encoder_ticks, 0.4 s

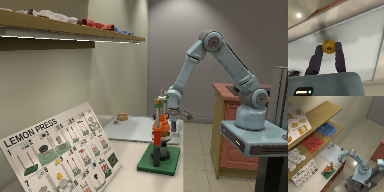R joints -13 39 -16 120 19 28 -8, 495 7 45, 0 0 -100, 37 93 0, 29. Torso joints 597. Base. Camera 733 1178 495, -6 -97 -22, -100 6 1
1898,2493,1866,3417,2260,2363,1957,29,597,0,0,2048

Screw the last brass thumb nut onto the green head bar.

1836,2379,1842,3392,2104,2511,1852,22,597,0,0,2048
